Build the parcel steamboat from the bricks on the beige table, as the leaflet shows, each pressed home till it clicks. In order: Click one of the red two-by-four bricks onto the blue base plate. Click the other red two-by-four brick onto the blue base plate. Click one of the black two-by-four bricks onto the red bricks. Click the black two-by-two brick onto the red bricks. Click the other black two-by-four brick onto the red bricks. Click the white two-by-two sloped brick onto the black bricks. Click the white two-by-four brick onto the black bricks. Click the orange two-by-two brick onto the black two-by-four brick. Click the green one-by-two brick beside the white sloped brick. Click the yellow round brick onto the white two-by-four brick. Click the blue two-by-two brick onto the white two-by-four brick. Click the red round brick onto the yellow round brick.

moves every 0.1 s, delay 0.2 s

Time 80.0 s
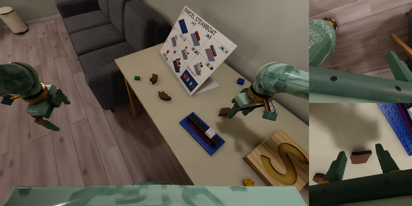C556 R588623319500600499401500485058e630552263 L407621314500600500499500600110e366548256 E500556

hold
hold
hold
R500500500
hold
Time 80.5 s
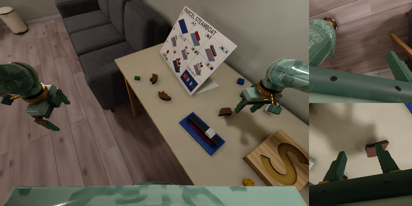C556 R596624324500600500400500497058e631551262 L407621314500600500499500600110e366548257 E500556

B501501499
B505504494
B510508487
B516512480
B520516474
B524519469
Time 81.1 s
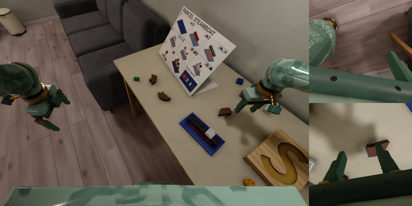C556 R596624324500600500400500497058e631551263 L407621314500600500499500600110e366549257 E500556

B527521466
B528522464
B528522463
B528521464
B526520467
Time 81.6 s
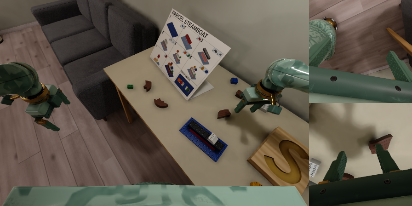C556 R596624324500600500400500497058e631551262 L407621314500600500499500600110e366548256 E500556

B522518472
B518515477
B514510483
B508506489
hold
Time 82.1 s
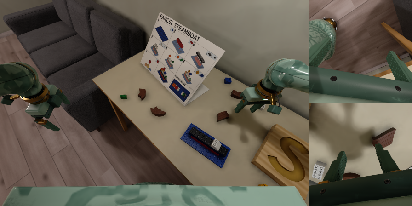C556 R596624324500600500400500497058e631551262 L407621314500600500499500600110e366548256 E500556

hold
hold
hold
hold
hold
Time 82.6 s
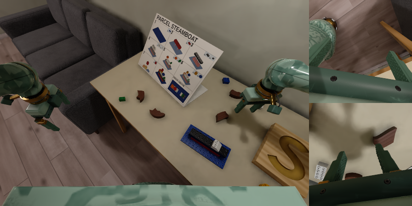C556 R596624324500600500400500497058e631551263 L407621314500600500499500600110e366548257 E500556

R513501506500506500500
R527503514500512500500
R537505520500516500500
R543506523500518499500
R545508524501520499500
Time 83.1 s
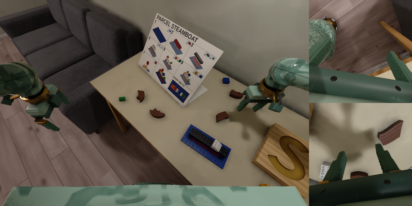C556 R601625327500600500400500505058e631551263 L407621314500600500499500600110e366548257 E500556

R545510525501520499500
R545513525501520499500
R543514524501519499500
R534515518501515499500
R524514513501510499500
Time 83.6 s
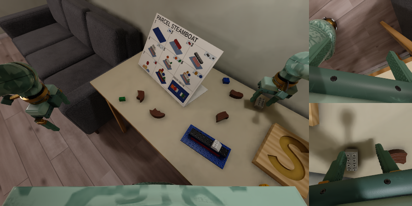C556 R624630340499600500408500540058e626555270 L407621314500600500499500600110e366548256 E500556

R512509507501505499500
hold
hold
hold
R501508501500502499500
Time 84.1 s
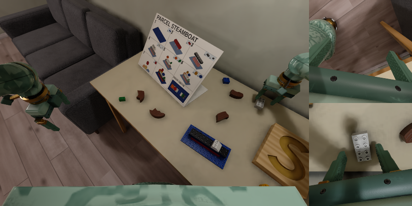C556 R635636345499600500416499554058e619559278 L407621314500600500499500600110e366548256 E500556

R501516502500503500500
R499517502500503500500
R499513501
R500507501
hold
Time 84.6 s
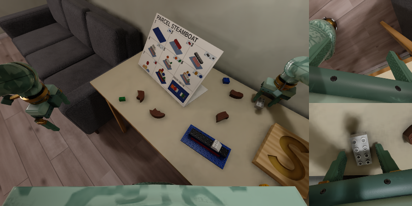C556 R635641346500600500418500557058e616562280 L407621314500600500499500600110e366548256 E500556

hold
R500499500500501500460
R500499499500501500460
R500499499500500500460
R501500499500500500490
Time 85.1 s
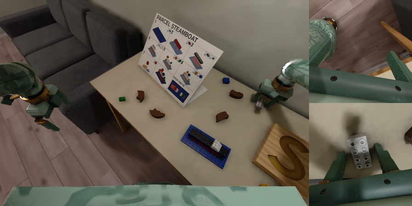C556 R635643346500600500418500558043e615563281 L407621314500600500499500600110e366548256 E500556

R500500500500500500490
R499499500500500500490
R500499500
hold
hold
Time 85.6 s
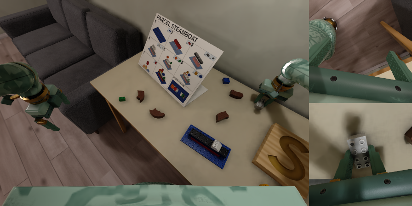C556 R635643346500600500418500558031e615563281 L407621314500600500499500600110e366548256 E500556

hold
hold
R499483499500499500500
R497469497500497500500
R491469492500490500500
R485479487500484501500
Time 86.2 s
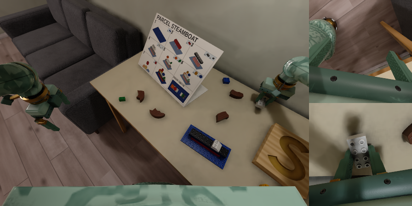C556 R635638346500600500418500557031e616562280 L407621314500600500499500600110e366548256 E500556

R482487485500480501500e517488481
R481492484499480501500
R481495484499480501500
R481496484499480501500
R481497484499479501500
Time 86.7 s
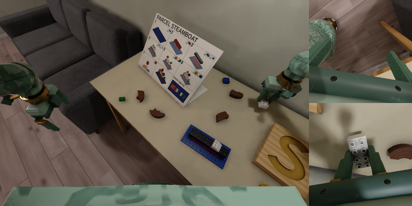C556 R627629340501600500404500530031e626555270 L407621314500600500499500600110e366548256 E500556

R481498484500479501500
R482499484500480501500
R482499484499480500500
R483499485499481500500
R485500486500483501500
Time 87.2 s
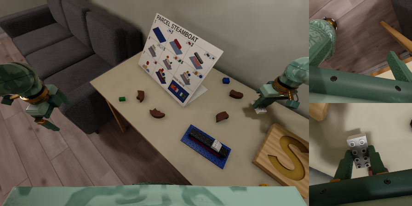C556 R617628331500600501400500492031e630553263 L407621314500600500499500600110e366548256 E500556

R490500491500490501500
hold
hold
hold
B500503498
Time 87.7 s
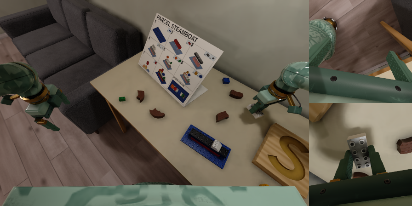C556 R612628327500600500404500473031e632552260 L407621314500600500499500600110e366548256 E500556

B501511493
B503522487
B504533480
B505543474
B507551469
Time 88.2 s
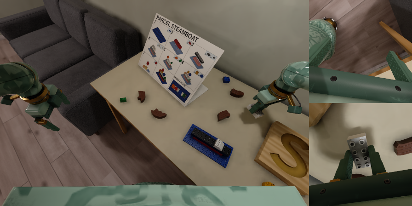C556 R612628327500600500404500473031e632552261 L407621314499600500499500600110e367548255 E500556

B508556466
B508558464
B508559463
B508557465
B507552469
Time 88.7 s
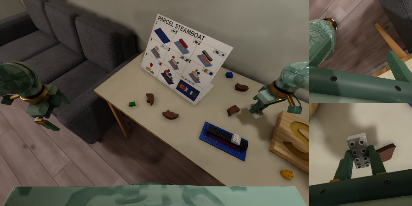C556 R612628327500600500404500473031e634552261 L407621314500600500499500600110e369548254 E500556

B505545473
B504535478
B503524485
B502512493
hold
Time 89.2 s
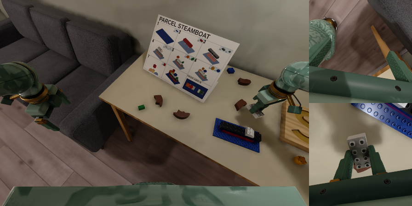C556 R612628327500600500404500473031e633552261 L407621314500600500499500600110e368548256 E500556

hold
hold
hold
hold
hold
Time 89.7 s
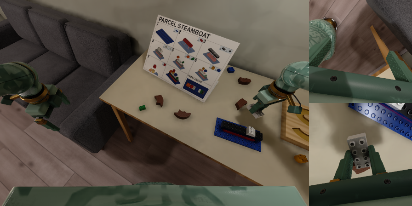C556 R612628327500600500404500473031e632552260 L407621314500600500499500600110e366548257 E500556

R495496495500494500500
R490492491500488500500
R486489487500484500500
R484489485500482501500
R483489484499481501500
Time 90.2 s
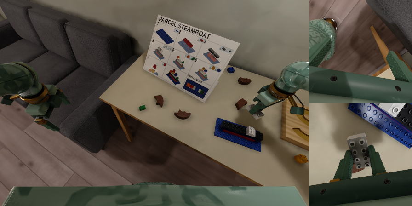C556 R609626324500600500407500462031e632551259 L407621314500600500499500600110e366548256 E500556

R483489485499481500500
R483492485500480500500
R483495484500480500500
R482498484499481501500
R483499485499481501500
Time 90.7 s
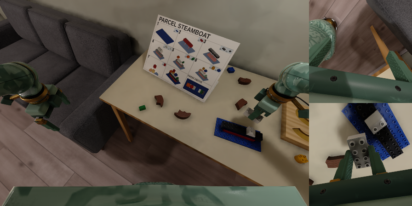C556 R600621316500600501427501432031e634549254 L407621314500600500499500600110e366548256 E500556

R483500485500481500500
R484501485500482500500
R487504488500485500500
R490507491500489501500
R494505495499494501500
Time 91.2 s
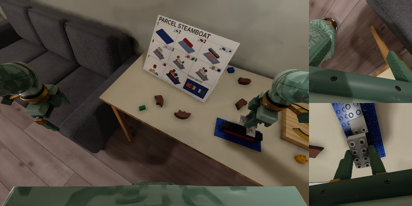C556 R591622308500600501456501410031e635549253 L407621314500600500499500600110e366548257 E500556

hold
hold
hold
R499503502501500499500
R498507504502500499500
R498510503502500499500
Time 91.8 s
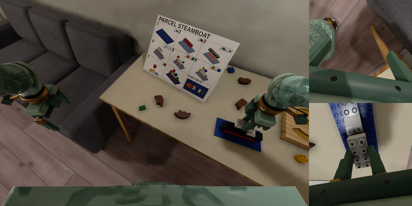C556 R590623307499600500461499408031e635549253 L407621314500600500499500600110e366548256 E500556

R499511501
R500510499
R502507498
R502504499
R501503499
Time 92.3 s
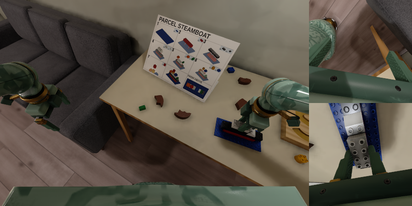C556 R589628308501600502461502408031e634552254 L407621314500600500499500600110e366548256 E500556

hold
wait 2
R500500500
hold
R500502500
R500503499
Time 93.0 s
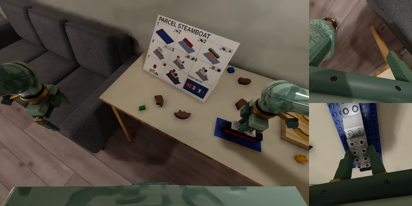C556 R589630308501600502461502408031e634552254 L407621314500600500499500600110e366548256 E500556

R500504499
R500506499
R500508499
R500510499
hold
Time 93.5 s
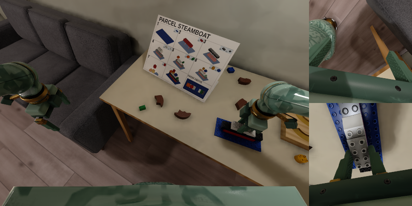C556 R590631308501600502461503408031e634553254 L407621314500600500499500600110e366548257 E500556

R500508499
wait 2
R500504499
R500501499499500500527
hold
R500499500
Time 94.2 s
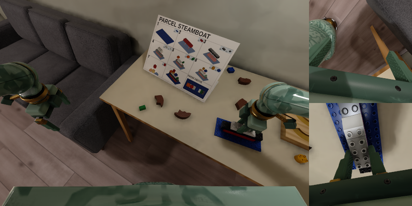C556 R590631308501600502461503408031e634553254 L407621314500600500499500600110e366549257 E500556

hold
R501497500
R505487497500501500500
R512476492
R525479481500502501500
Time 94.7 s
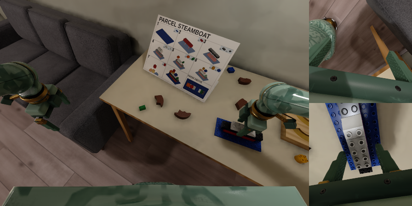C556 R590631308501600501461502408058e633553254 L407621314500600500499500600110e366548256 E500556

R537489471500504501500
R544495466500504500500
R545497466499504500500
R544500467499504500500
R544502467499504500500e499475464
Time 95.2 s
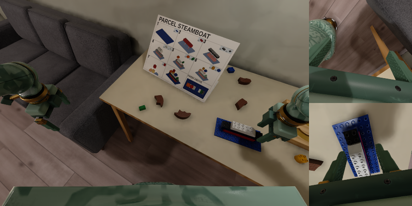C556 R604624297501600502456502410058e638540238 L407621314500600500499500600110e366548256 E500556

R545503466500504500500
R545504466500504500500
R545506466499504500500
R544506467499505500500
R544507467500505500500
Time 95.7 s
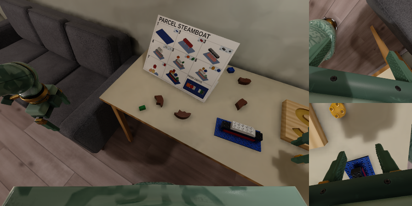C556 R628625279501600501450502413058e637527221 L407621314500600500499500600110e366548257 E500556

R544508466500504500500e496496486
R544509466499504500500e497500488
R543509467499504500500
R543509468500504500500
R541510470500503500500
